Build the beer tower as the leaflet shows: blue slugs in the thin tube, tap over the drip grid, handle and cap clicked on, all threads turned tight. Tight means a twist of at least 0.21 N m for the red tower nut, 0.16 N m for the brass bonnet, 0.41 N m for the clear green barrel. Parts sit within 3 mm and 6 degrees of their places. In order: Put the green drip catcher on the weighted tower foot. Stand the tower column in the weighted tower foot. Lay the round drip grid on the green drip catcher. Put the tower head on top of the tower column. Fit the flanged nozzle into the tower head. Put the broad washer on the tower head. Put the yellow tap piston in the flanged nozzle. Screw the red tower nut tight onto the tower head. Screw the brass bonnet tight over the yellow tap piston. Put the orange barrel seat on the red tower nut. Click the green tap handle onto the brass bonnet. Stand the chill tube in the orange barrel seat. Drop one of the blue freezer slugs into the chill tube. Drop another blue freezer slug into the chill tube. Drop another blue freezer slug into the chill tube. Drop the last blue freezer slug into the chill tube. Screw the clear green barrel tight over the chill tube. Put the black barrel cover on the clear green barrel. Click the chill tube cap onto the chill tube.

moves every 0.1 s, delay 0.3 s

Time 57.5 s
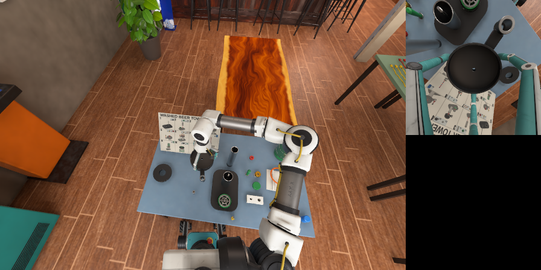C558 R500718347499600500400499495130t500431699i562537700m438537700e583624320

R530483483500504499500
R530486483500504499500
R531489483500504500500
R533493482499504500500e533501476
R536495481499504500500
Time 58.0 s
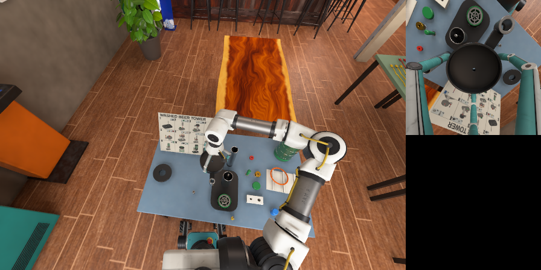C558 R516708339500600500400500503130t500431699i562537700m438537700e597620311

R537497480499503499500
R536500480500503499500
R527508485i471480500m528482500
R517518490500502500500
R507530495
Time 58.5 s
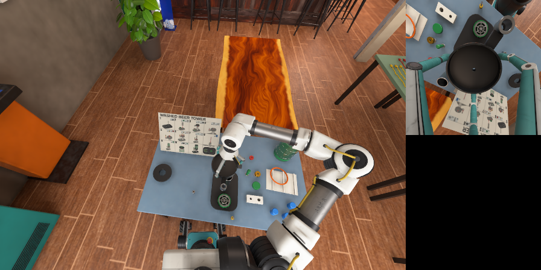C558 R531707332500600500400500508130t500431699i562537700m438537700e612621301

R501538498499501499500
R499535499e500512507
R498528499
R499515499500500500500
hold
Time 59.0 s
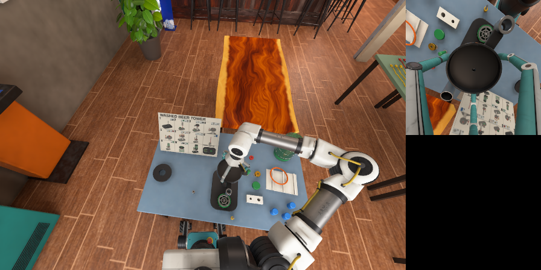C558 R537716329500600500401500511130t500431699i562537700m438537700e618627297

hold
hold
hold
hold
hold
hold
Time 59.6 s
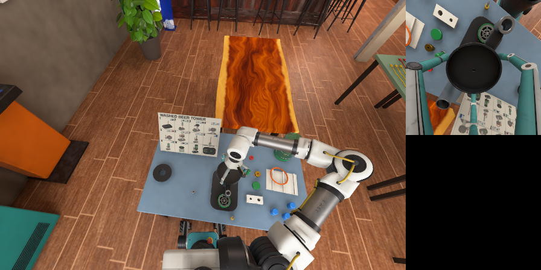C558 R537724329500600500401500511130t500431699i562537700m438537700e617629299

hold
R499498498
R499500498500499500500
R499501498
R499503498
R499504498
R499505498
R499505499
R499505499
R499505499
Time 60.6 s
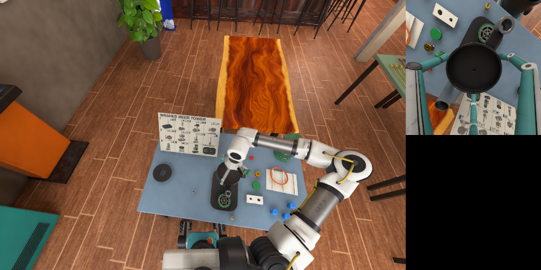C558 R538725329500600500401500510130t500431699i562537700m438537700e617630299

R499505499
R499505499
R499505499
R499505499
R499505499
